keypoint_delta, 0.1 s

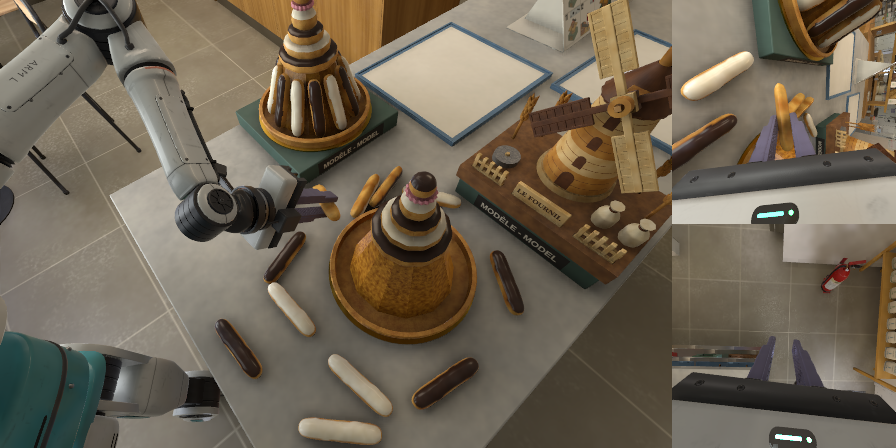R 9 293 -359, 14 97 -21, -84 0 -55, 32. L -44 532 381, 54 67 51, 47 -74 48, 23. Base. Camera 608, -4 84 53, 100 5 0

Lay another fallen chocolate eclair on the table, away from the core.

R500500500 L487491492494505501498498504 B500500500
